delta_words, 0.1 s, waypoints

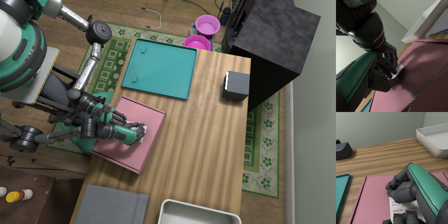R -104 770 201, 42 73 53, 78 1 -63, 0, tips 14 40 124, 22 48 125, 4 50 125, -12 51 122, -27 53 109. L -195 780 197, 58 80 -17, -64 56 53, 7, tips 17 -36 125, 21 -60 126, 4 -55 124, -12 -54 121, -27 -55 109. Base. Camera 1703, 2 95 33, 100 -2 0

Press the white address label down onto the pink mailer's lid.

R down 1 cw 1 tipright 1t500503499i500501500m500500500r500501500l500501500 L up 1 near 1 tipaway 0 open 20t498512499i500492499m500492501r500490501l500490500 B500499500
